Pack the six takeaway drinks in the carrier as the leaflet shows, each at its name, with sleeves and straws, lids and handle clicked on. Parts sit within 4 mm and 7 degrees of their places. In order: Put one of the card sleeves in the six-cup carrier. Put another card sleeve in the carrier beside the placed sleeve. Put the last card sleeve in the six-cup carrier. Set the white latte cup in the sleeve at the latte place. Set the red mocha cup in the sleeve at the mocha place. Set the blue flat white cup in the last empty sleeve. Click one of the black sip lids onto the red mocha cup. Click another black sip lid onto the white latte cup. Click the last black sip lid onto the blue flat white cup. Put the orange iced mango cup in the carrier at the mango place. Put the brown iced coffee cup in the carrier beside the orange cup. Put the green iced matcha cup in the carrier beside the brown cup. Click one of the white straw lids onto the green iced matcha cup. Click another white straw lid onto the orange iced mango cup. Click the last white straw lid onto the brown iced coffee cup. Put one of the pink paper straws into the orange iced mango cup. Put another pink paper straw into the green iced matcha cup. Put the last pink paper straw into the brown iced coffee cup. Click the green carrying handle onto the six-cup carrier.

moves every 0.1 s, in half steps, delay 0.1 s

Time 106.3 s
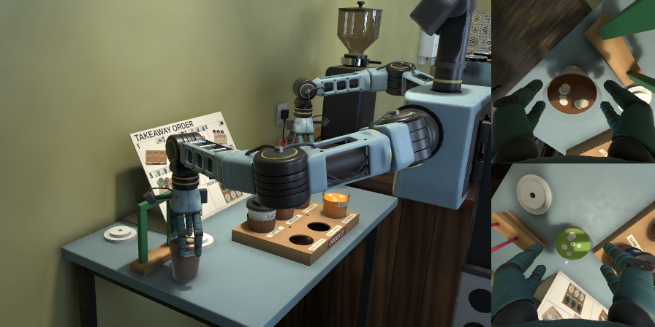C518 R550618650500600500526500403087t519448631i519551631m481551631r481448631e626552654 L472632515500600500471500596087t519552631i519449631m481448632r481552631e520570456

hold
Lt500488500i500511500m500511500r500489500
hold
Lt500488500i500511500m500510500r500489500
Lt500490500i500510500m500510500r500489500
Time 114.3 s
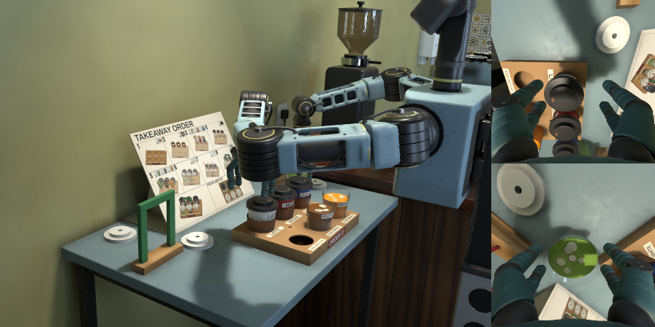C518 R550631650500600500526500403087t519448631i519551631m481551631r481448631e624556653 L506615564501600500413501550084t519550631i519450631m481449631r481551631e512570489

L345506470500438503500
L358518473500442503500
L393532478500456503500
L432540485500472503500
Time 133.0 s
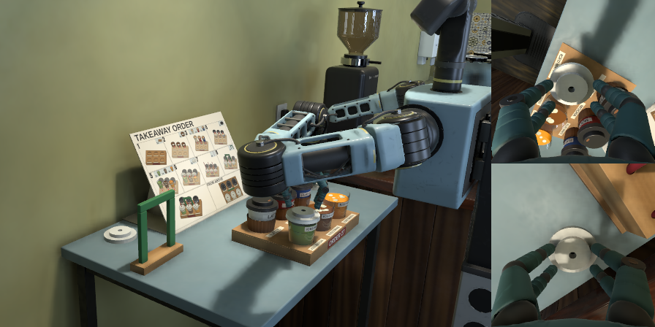C518 R569647680500600500474500597049t519467631i519533631m481533631r481468631e637567656 L541617551501600502400500509056t519536631i519464631m481464631r481535631e513574479

Rr500497500 L376470435498494501500
Rr500497500 L365472431498494501500
Rr500496500 L361472429498494501500
Rr500496501 L360472428498494501500
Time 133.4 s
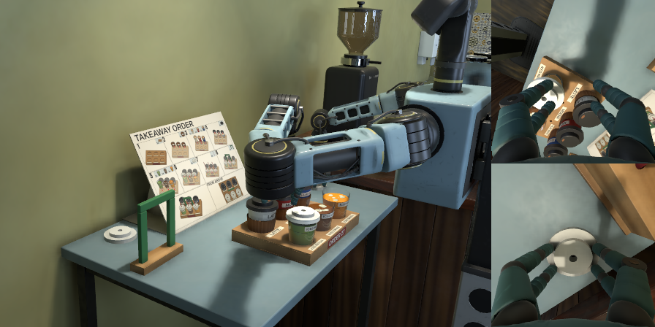C518 R569648680500600500474500597054t519465631i519535631m481536631r481467631e637567656 L523612542501600502400501506056t519536631i519464631m481464631r481536631e516570466

Rt500498501r500496501 L360472428498494501500
Ri500501500r500495501 L360474428
Rt499498501 L358472429498494504500
L360472428498494504500
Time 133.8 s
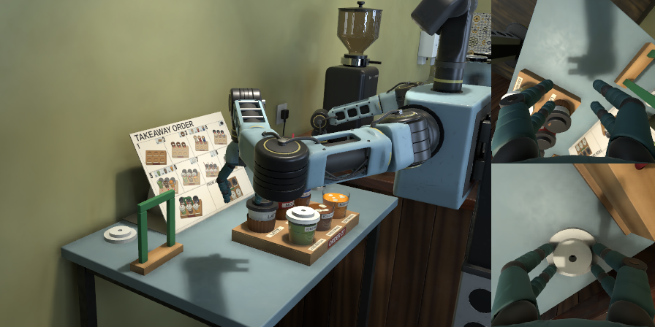C518 R569648680500600500474500597056t519464631i519536631m481536631r481464631e637567656 L501608530501600502400501503056t519536631i519464631m481464631r481536631e520567457

L361472429497494503500
L361474429498494501500
L360474430498494501500e484486531
Rt501500500 L360474430498494504500e478478540
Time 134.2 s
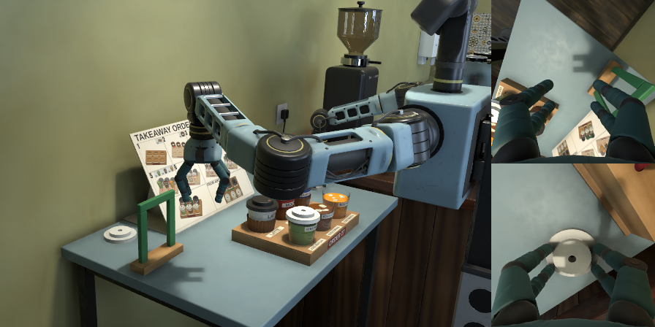C518 R568648680500600500474500597057t518463631i519536631m481536631r481463631e637567656 L478603519501600501400501500056t519536631i519464631m481464631r481536631e520565456

Rr500499500 L364474432498494504500e477476552
L372474436e474478567
Rr500501500 L396478447498496504500
L423484462
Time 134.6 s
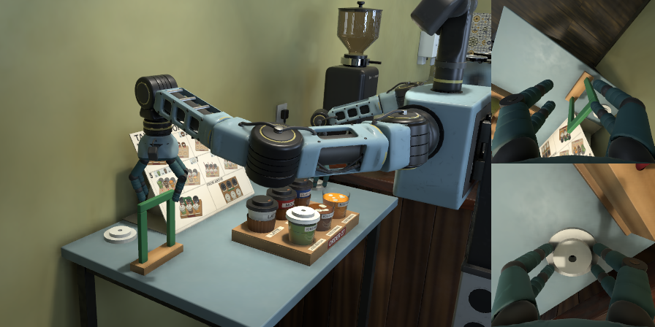C518 R569648680500600500474500597056t519464631i519536631m481536631r481462631e637567656 L456599508501600501400501497056t519536631i519464631m481464631r481536631e516562464

Rr500502500 L454490478
L478494489497498503500
hold
hold
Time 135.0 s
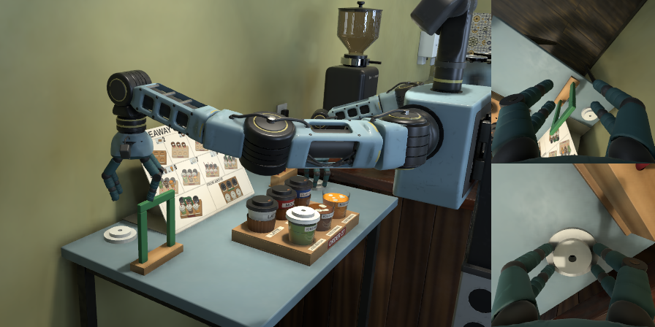C518 R569648680500600500474500597056t519464631i519536631m481536631r481463631e637567656 L446597502501600501400501496056t519536631i519464631m481464631r481536631e514559471

hold
Rt499500500
Rr500502499
hold
L504500505
Rr500502500
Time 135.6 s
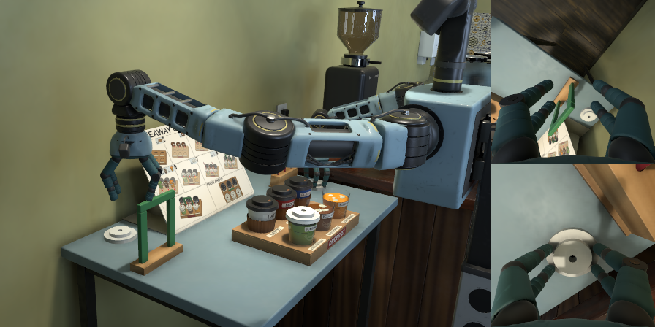C518 R568648679500600500474500597056t518464631i519536631m481536631r481463631e637567656 L445597502500600500400500495056t519536631i519464631m481464631r481536631e514559472

Rt501500500r500502500
Rr500500501
hold
hold
Rt500512500i500488500m500489500r500511500
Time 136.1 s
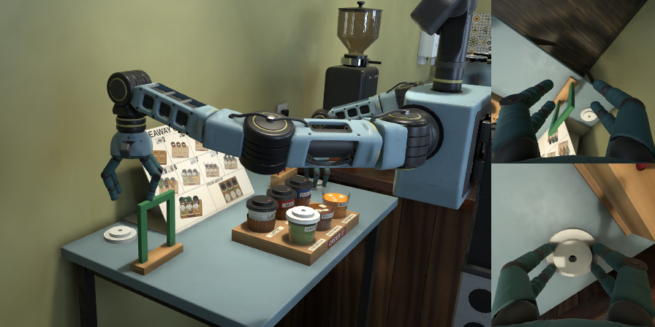C518 R568648680500600500474500597056t519464631i519536631m481536631r481464631e637567656 L445597503500600500400500495056t519536631i519464631m481464631r481536631e514559472

Rt500503500i500495500m500495500r500505500
Rt500506499i500491499m500491499r500510499
Rt500503499i500493499m500493499r500508499 L503498500
Rt500506499i500490498m500491498r500510498
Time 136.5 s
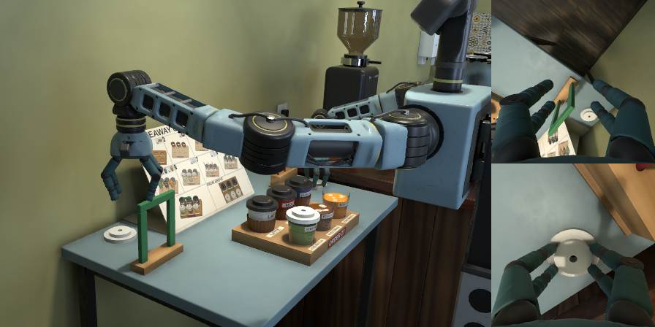C518 R568648680500600500474500597046t519469631i519531631m481530631r481470631e637567656 L445597503500600500400500495056t519536631i519464631m481464631r481536631e514559472

Rr500507499
Rm500493499
Ri500492499
R502494499
R502480499
R503466485
R504456463
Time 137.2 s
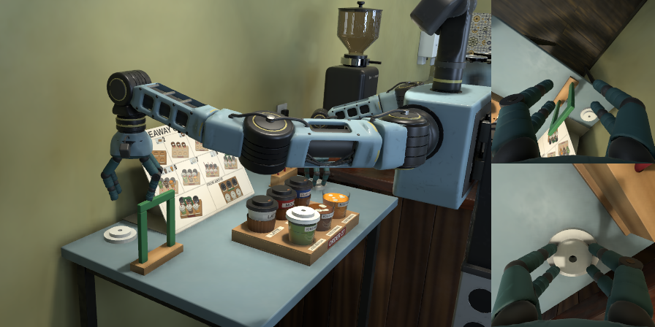C518 R568647680500600500474500597044t519470630i519530631m481529631r481472630e637567656 L445597503500600500400500495056t519536631i519464631m481464631r481536631e514559472

R505452429
R506446398e525476503
R504442374e522472502
R505440360
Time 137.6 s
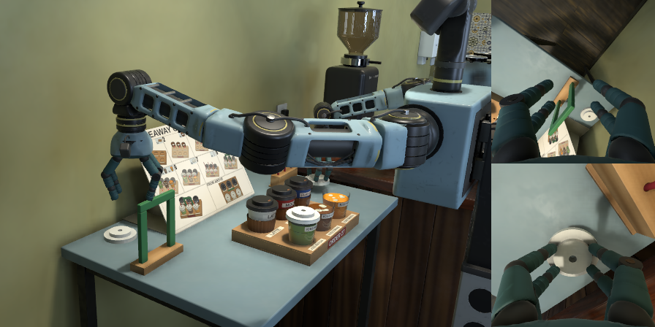C518 R569639669500600501474499597044t519470630i519530631m481528631r481471631e642564657 L445597503500600500400500495056t519536631i519464631m481464631r481536631e514559472

R506442354
R508442353
R506442351
R506442351
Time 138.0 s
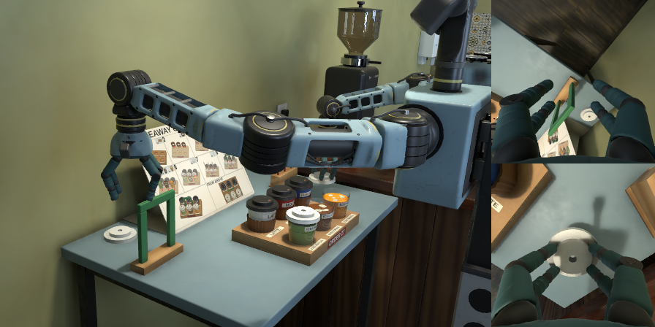C518 R570630646499600501474499597044t519470630i519530631m481528631r481471631e645560657 L445597503500600500400500495056t519536631i519464631m481464631r481536631e514559472

R506442351
R506442351
R506444351e433472493
R508446350e420470487
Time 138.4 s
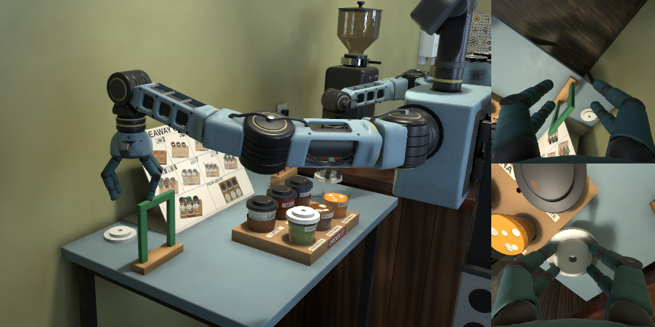C518 R570621622500600501474499597044t519470630i519530631m481528631r481471631e640558657 L445597503500600500400500495056t519536631i519464631m481464631r481536631e514559472

R508458360e418470484
R508480376
R506506405
R505528439
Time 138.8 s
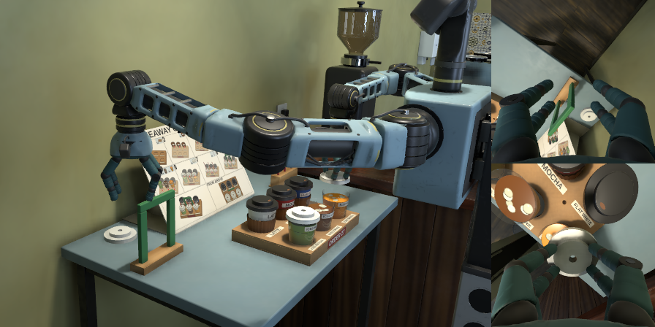C518 R571615601500600502474499597044t519470630i519530631m481528631r481471631e627553654 L445597503500600500400500495056t519536631i519464631m481464631r481536631e514559472

R503534469
R503524488
hold
hold
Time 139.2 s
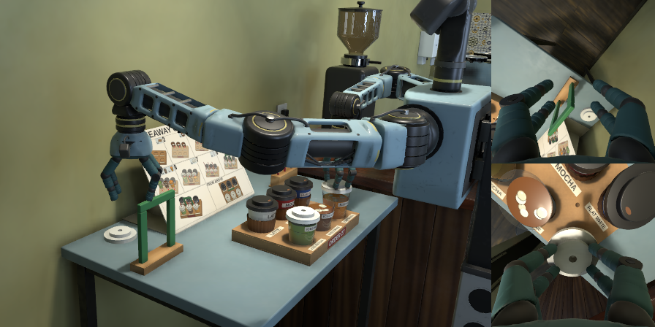C518 R572619595501600501474499597044t519470630i519530631m481528631r481471631e621555652 L445597503500600500400500495056t519536631i519464631m481464631r481536631e514559472

hold
R503500500
hold
R503502500
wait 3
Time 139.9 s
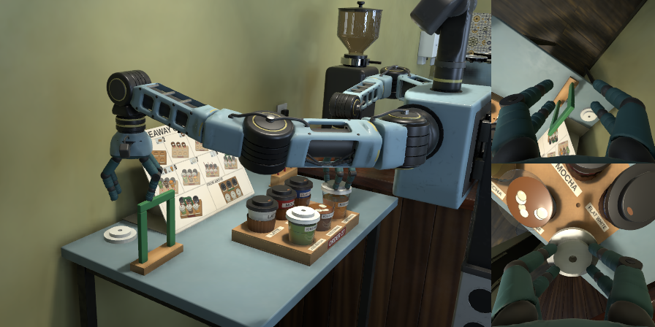C518 R572620595500600501474500597044t519470630i519530631m481528631r481471631e621555652 L445597503500600500400500495056t519536631i519464631m481464631r481536631e514559472

R503500500
R504504502
R503508503503500500500
R503512503
R501514502
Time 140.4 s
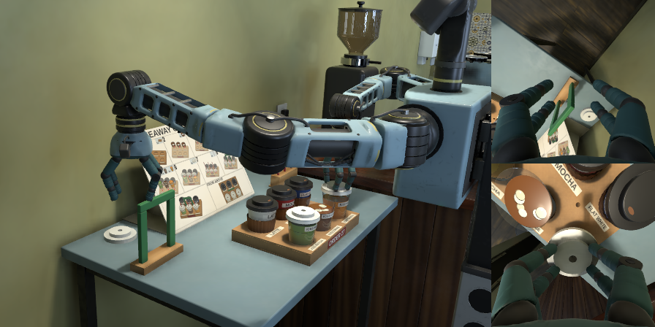C518 R572620595500600501474499597044t519470630i519530631m481528631r481471631e621555652 L445597503500600500400500495056t519536631i519464631m481464631r481536631e514559472

R503514500
R503514500
R503514500
R503514500
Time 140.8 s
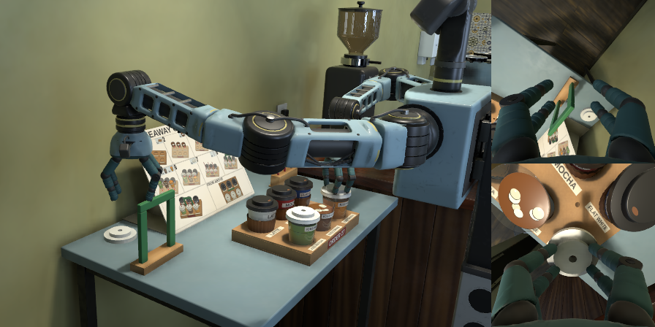C518 R572623595500600502474498597044t519470630i519530631m481528631r481471631e620556652 L445597503500600500400500495056t519536631i519464631m481464631r481536631e514559472

R503516500
R503518500
R503522500
R501526502
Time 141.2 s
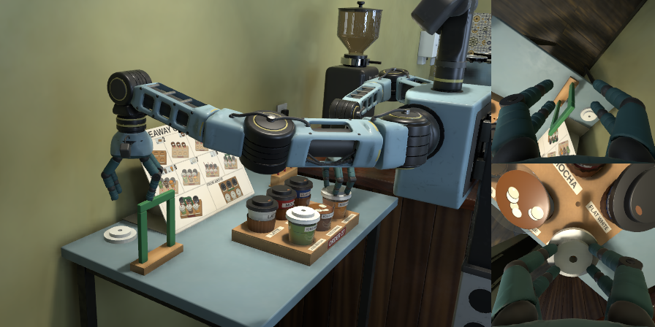C518 R572624595500600502474499597043t519471630i519530631m481529631r481472630e620557652 L446597503500600500400500495056t519536631i519464631m481464631r481536631e514559472

R501530502
R501500502
hold
hold
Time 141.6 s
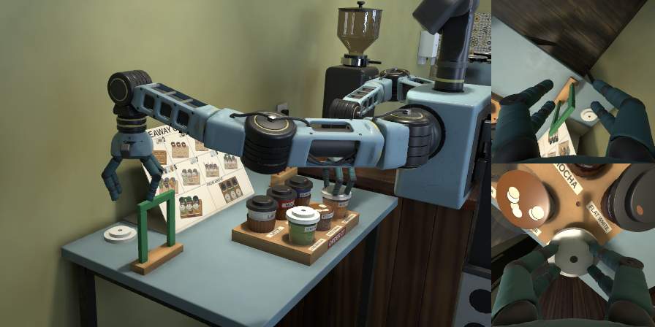C518 R572624595500600501474499597043t519471630i519530631m481530631r481472630e620557652 L446597502500600500400500495056t519536631i519464631m481464631r481536631e514559472

hold
hold
hold
R501496502i500493499m500494499r500508499
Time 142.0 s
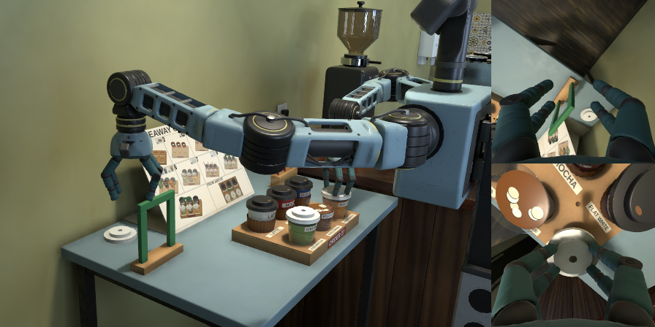C518 R572624595500600501474499597043t519470630i519530631m481529631r481472630e620557652 L445597503500600500400500495056t519536631i519464631m481464631r481536631e514559472

R501492502
hold
hold
hold
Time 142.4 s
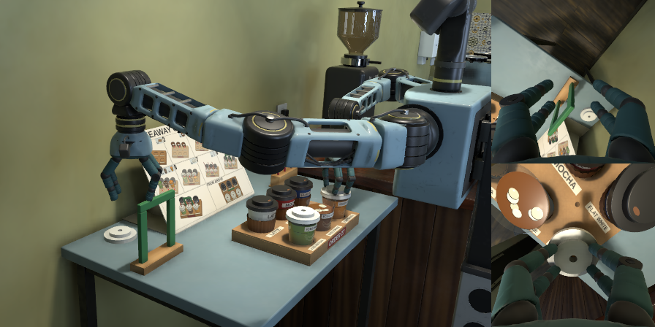C518 R571623595501600502474499597044t519470630i519530631m481529631r481472631e620557652 L445597503500600500400500495056t519536631i519464631m481464631r481536631e514559472

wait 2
Rt500503500i500496500m500497500r500503500
R503500500t501500500i500501500m500499500r500500499
Rt500498500i500502500m500502500r500498500
R503496500t500496500i500504500m500504500r500496500
R503484500t499494500i500505500m500506500r500493500
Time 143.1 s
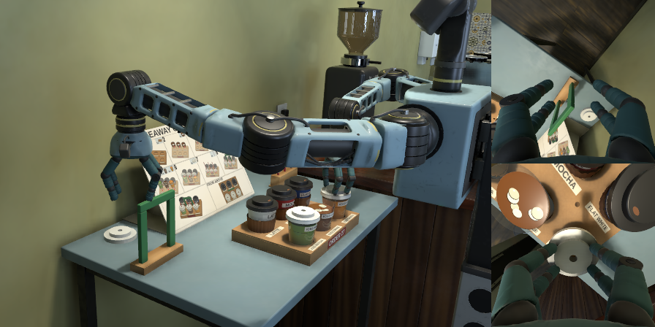C518 R571623595500600502474498597046t519470631i519531631m481530631r481471631e620557652 L445597503500600500400500495056t519536631i519464631m481464631r481536631e514559472

R503470503r500493500
R499464518r500495500
R495462542500498497500
R490464577502494496500
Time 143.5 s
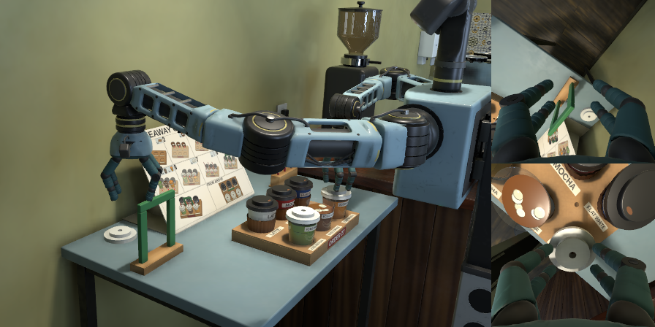C518 R571619596500600502474498597056t518464631i519536631m481535631r481465631e621555652 L445597503500600500400500495056t519536631i519464631m481464631r481536631e514559472

R485464609502490493500
R481464633502488493500
R478466646504488492500
R478468651504488492500
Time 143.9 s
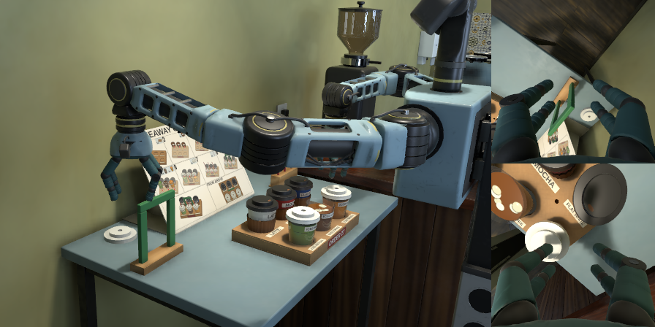C518 R569614610503600502470499595056t518464631i519536631m481536631r481464631e629554655 L445597503500600500400500495056t519536631i519464631m481464631r481536631e514559472

R479468653505488493500e522490502
R479468653505488493500e514490502
R479466653505488493500e499488498
R479468653504488492500e485492497
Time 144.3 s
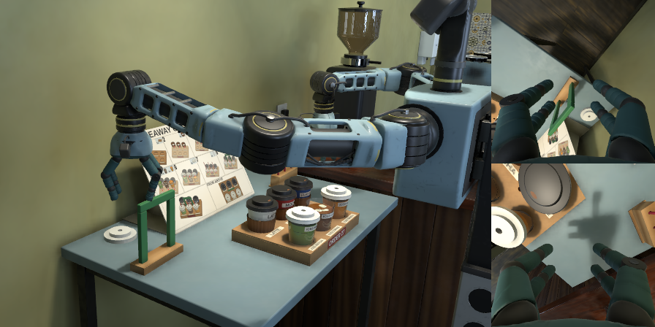C518 R564608635507600504464499593056t518464631i519536631m481536631r481464631e634553656 L445597503500600500400500495056t519536631i519464631m481464631r481536631e514559472

R478468651504488492500e472492494
R478468651504488492500e460490491
R478468651505488493500e449488487
R478468646505488493500
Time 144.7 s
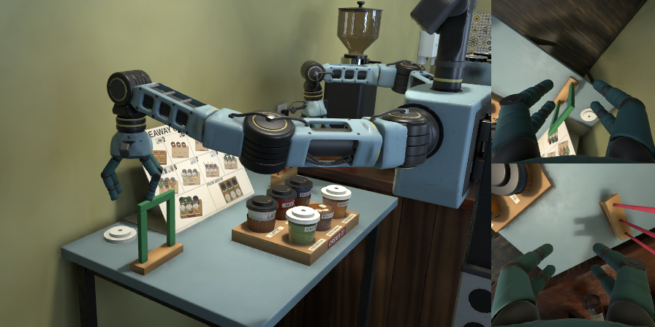C518 R561603659511599505458500591056t518464631i519536631m481536631r481464631e631551655 L445597503500600500400500495056t519536631i519464631m481464631r481536631e514559472

R479470637505488493500
R485476612505490493500
R489482586
R494490551
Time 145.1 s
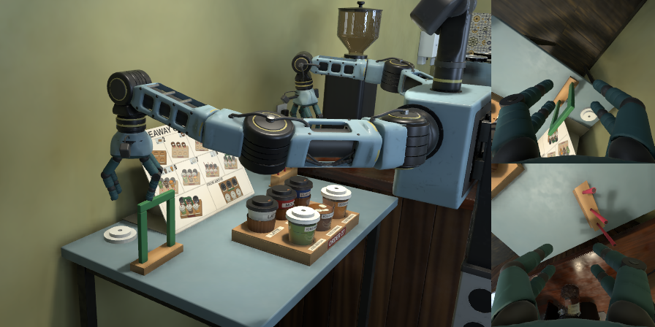C518 R557599681514599506452502588056t518464631i519536631m481536631r481464631e621550652 L445597503500600500400500495056t519536631i519464631m481464631r481536631e514559471

R497494525504498499500
R501498507
hold
hold
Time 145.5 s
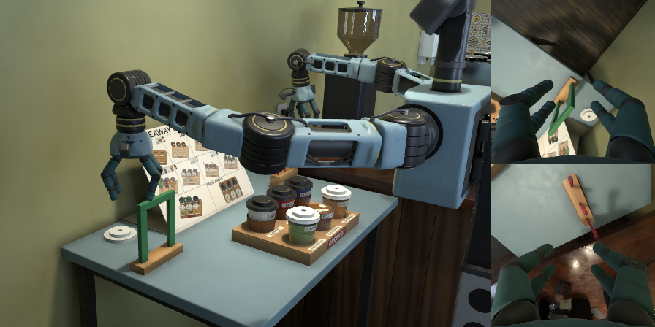C518 R556597688515599508451501587056t518464631i519536631m481536631r481464631e616550650 L445597503500600500400500495056t519536631i519464631m481464631r481536631e514559471

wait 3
R503498497
hold
hold
R503500497
hold
